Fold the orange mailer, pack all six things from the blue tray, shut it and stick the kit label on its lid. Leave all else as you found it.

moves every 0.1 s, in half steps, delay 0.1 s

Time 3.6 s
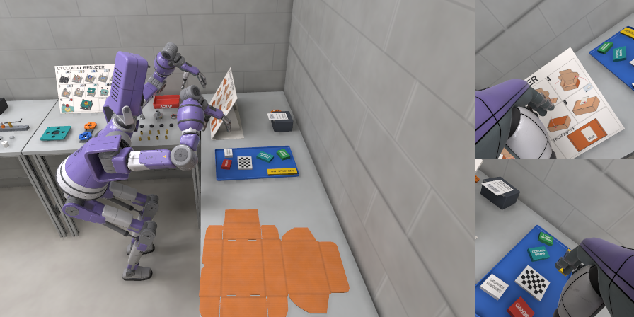C539 R477718583500600500599500512096t515488623i521606624m504606625r487607622e447712517 L443704665500600500401500488096t515512623i521394624m504394625r487393622e385713694

hold
E492501
E471502
E440505
E406508
E376511
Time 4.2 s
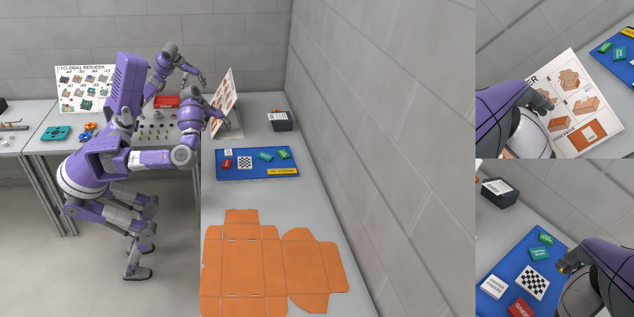C539 R477718583500600500599500512096t515488623i521606624m504606625r487607622e447712517 L443704665500600500401500488096t515512623i521394624m504394625r487393622e385713694

E354513
E342514
E342513
E355512
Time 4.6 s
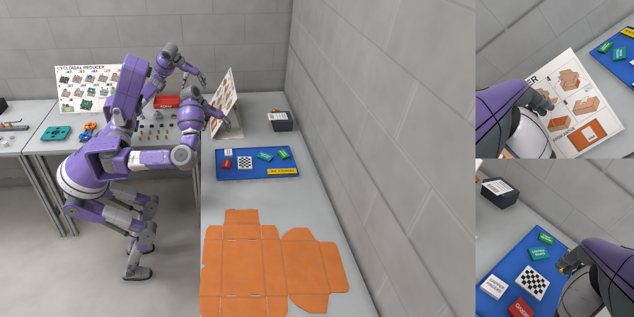C539 R477718583500600500599500512096t515488623i521606624m504606625r487607622e447712517 L443704665500600500401500488096t515512623i521394624m504394625r487393622e385713694

E377510
E406508
E441505
hold
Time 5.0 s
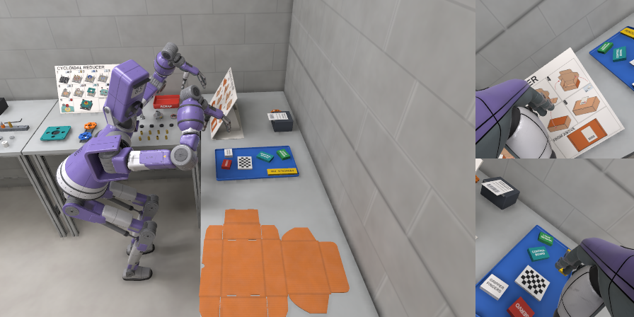C539 R477718583500600500599500512096t515488623i521606624m504606625r487607622e447712517 L443704665500600500401500488096t515512623i521394624m504394625r487393622e385713694

hold
hold
hold
hold
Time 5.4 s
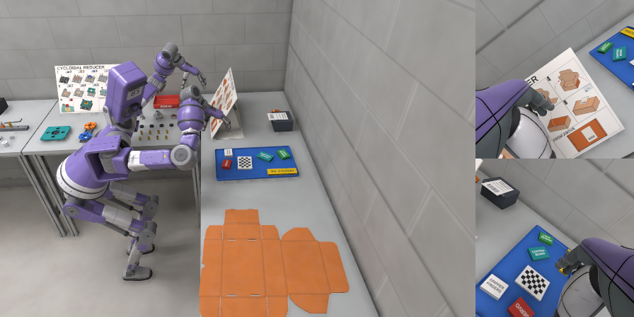C539 R477718583500600500599500512096t515488623i521606624m504606625r487607622e447712517 L443704665500600500401500488096t515512623i521394624m504394625r487393622e385713694

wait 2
R500494500 L500494500
R500482500e496484501 L497482500e499482498
R497466500e494470502 L497468500e496468498
R497454500e492460503 L497456500e496458498
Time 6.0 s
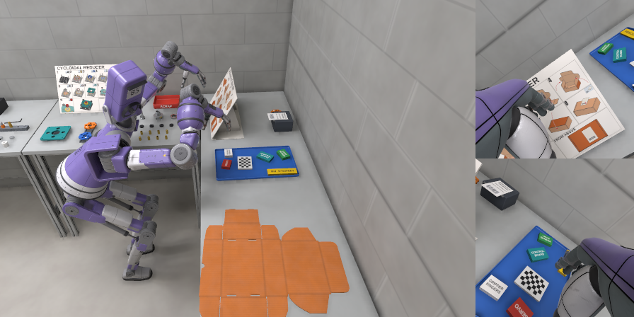C539 R477714583500600500599500512096t515488623i521606624m504606625r487607622e447709518 L442700665500600500401500488096t515512623i521394624m504394625r487393622e385710694

R498448501e492456506 L500448500e504454495
R500444500e492454509 L500444500e504450495
R500452500e494458505 L500452500e500454497
R500464500e494466499 L500464500502500499500e499464498
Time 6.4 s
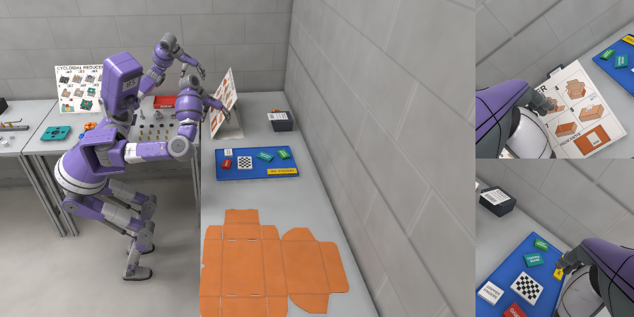C539 R476704583500600500599500512096t515488623i521606624m504606625r487607622e445699519 L442689665500600500401500488096t515512623i521394624m504394625r487393622e385700693

R500464500500500497500e493466501 L500462500e499466498
R500456500e494462502 L500456500e499458498
R500456500e495460504 L500456500e499456498
R500454500e494458505 L500454500e499456498
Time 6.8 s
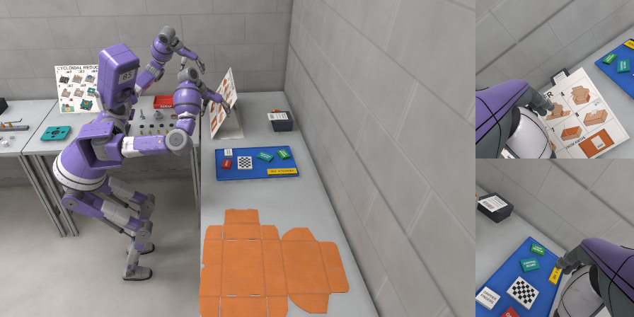C539 R476695583501600500599499512096t515488623i521606624m504606625r487607622e444692520 L442680665501600501401501488096t515512623i521394624m504394625r487393622e385692692

R500454500e494456505 L500454500e499454498
R500450500e494454505 L500452500e499452498
R500456500e494458505 L500456500e498456497
R500462500e494464505 L500460500e498462497
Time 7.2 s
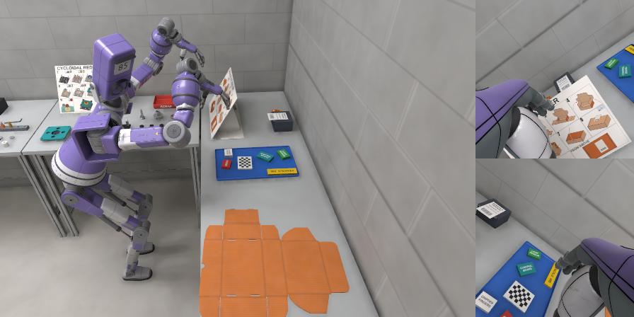C539 R476685583501600500599499512096t515488623i521606624m504606625r487607622e443683520 L442671665501600500401501488096t515512623i521394624m504394625r487393622e384682691

R501460502e494464505 L502460499e499462496
R501466502e494468505 L502464499e500466497
R502474499498500501500e494474502 L503474500e494470499
R502486499e494482499 L501486502498500501500e491478502
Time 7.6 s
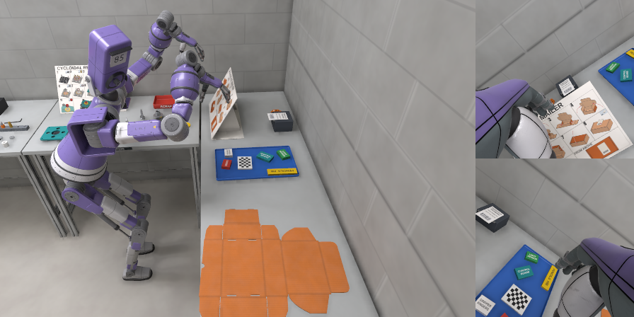C539 R477678583501600500599499512096t515488623i521606624m504606625r487607622e441676521 L442664665501600501401501488096t515512623i521394624m504394625r487393622e384675691

R503498500 L501498502
R501504502501500502500
R500502500
hold
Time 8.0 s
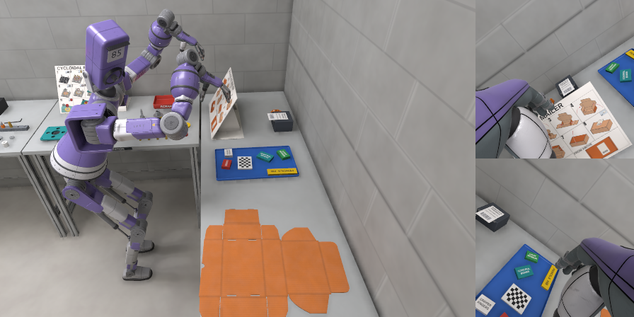C539 R477679583500600500599500512096t515488623i521606624m504606625r487607622e441676521 L443664665500600500401500488096t515512623i521394624m504394625r487393622e383674691

hold
L500498500
B501497498
B503494496
B505489493
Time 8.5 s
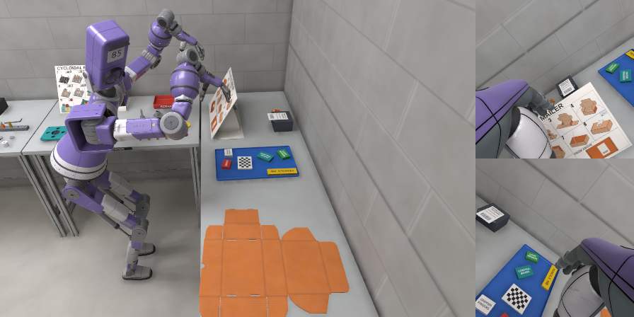C539 R477678582500600500599500512096t515488623i521606624m504606625r487607622e441676520 L443664664500600500401500488096t515512623i521394624m504394625r487393622e384674690

B507486491
B508482488
B509479486
B511476484
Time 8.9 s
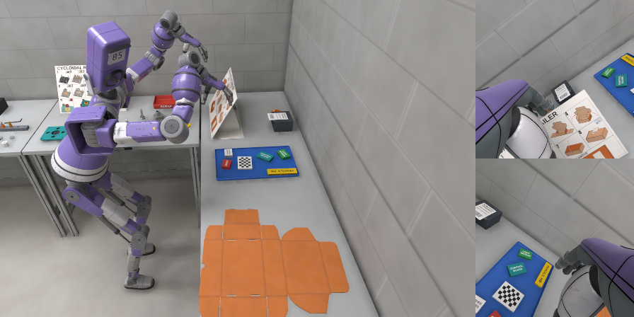C539 R481678573500600500600500509096t515488623i521606624m504606625r487607622e444676510 L449664655500600500400500491096t515512623i521394624m504394625r487393622e392674682

B512474482
B513471480
B514468478
B515466477
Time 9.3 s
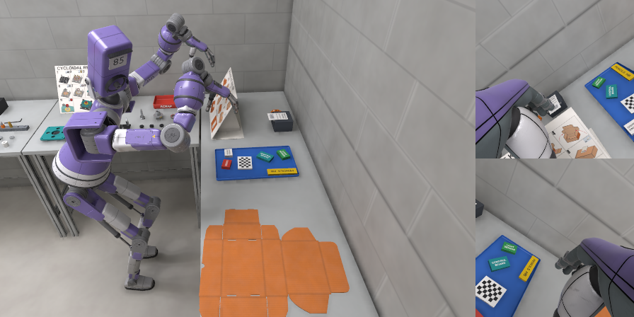C539 R487678554500600500600500504096t515488623i521606624m504606625r487607622e447676493 L460664639500600500400500496096t515512623i521394624m504394625r487393622e405674668

B516463475
B517461474
B518461474
B518460474
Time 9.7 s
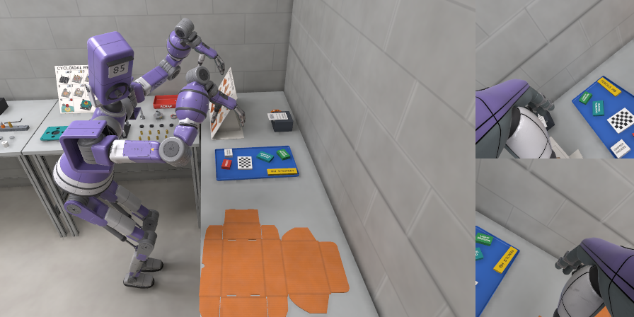C539 R494678529500600500600500496096t515488623i521606624m504606625r487607622e449676471 L473664615500600500400500503096t515512623i521394624m504394625r487393622e421674648

B518459473
B518458472
B518458472
B518459472
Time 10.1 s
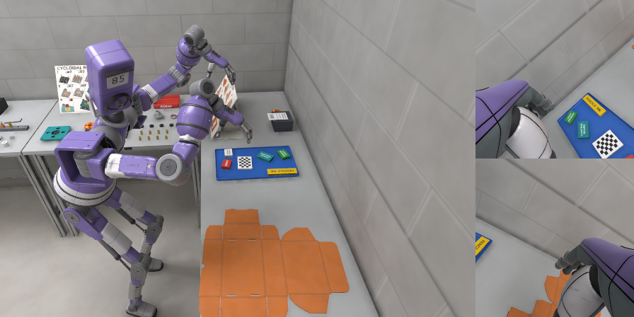C539 R500678501500600500599500489096t515488623i521606624m504606625r487607622e451676446 L486664588500600500401500511096t515512623i521394624m504394625r487393622e436674625

B518459472
B518460473
B517462475
B516464476
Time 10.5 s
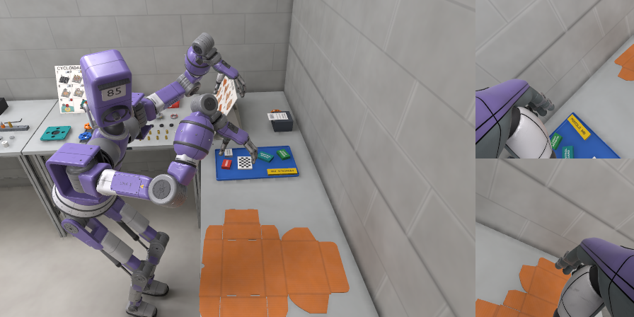C539 R503678472500600500598500481096t515488623i521606624m504606625r487607622e450676422 L496663561500600500402500519096t515512623i521394624m504394625r487393622e449674602

B515465477
B514468479
B514470480
B513473481
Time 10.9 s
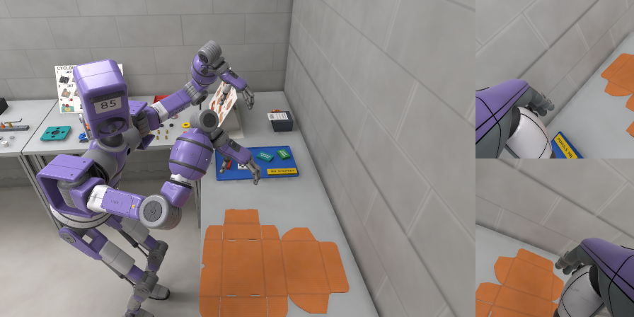C539 R504678449500600500597500475096t515488623i521606624m504606625r487607622e448676403 L502663538500600500403500525096t515512623i521394624m504394625r487393622e458674582

B511476483
B509479486
B508482488
B507486490
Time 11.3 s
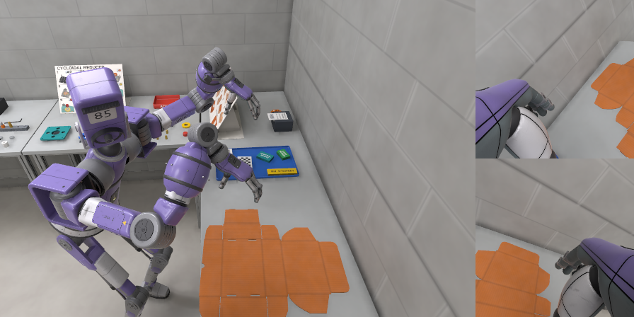C539 R504678433500600500595500470096t515488623i521606624m504606625r487607622e445676390 L506664521500600500405500530096t515512623i521394624m504394625r487393622e464674568

B505489493
B503493496
hold
hold
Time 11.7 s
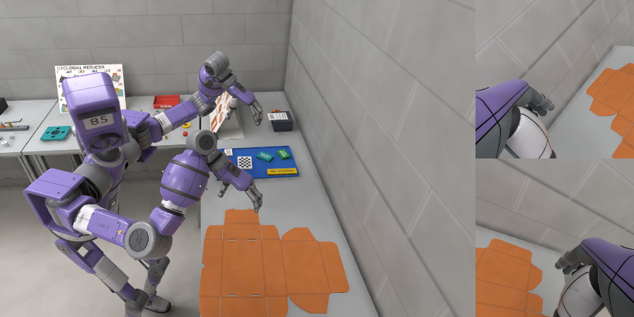C539 R504678425500600500595500468096t515488623i521606624m504606625r487607622e445676385 L508663514500600500405500532096t515512623i521394624m504394625r487393622e465674563

hold
hold
hold
E501500
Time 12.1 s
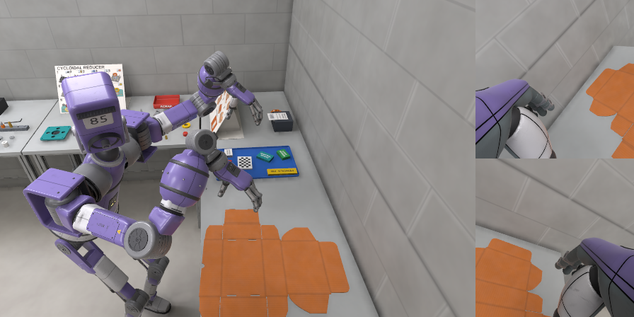C539 R504678426500600500595500468096t515488623i521606624m504606625r487607622e445675385 L508664515500600500405500532096t515512623i521394624m504394625r487393622e465674564

E513505
E538516
E572530
E606543
